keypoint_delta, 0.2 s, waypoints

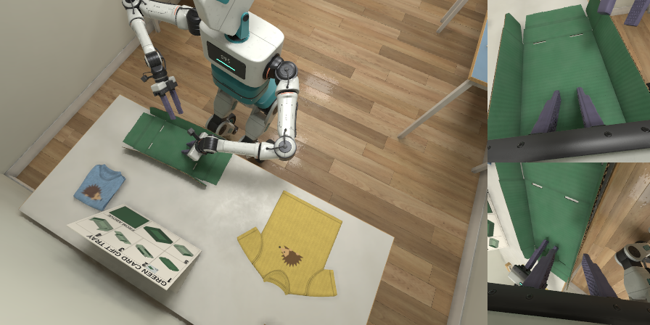R -299 1102 680, 29 75 -60, 36 49 79, 56. L -251 1177 531, -55 79 28, 46 1 89, 35. Base. Camera 1196, 2 93 36, 100 -3 0

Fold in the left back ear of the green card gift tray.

R489491516497538541481503507 L500505502506501504501502497 B500500500
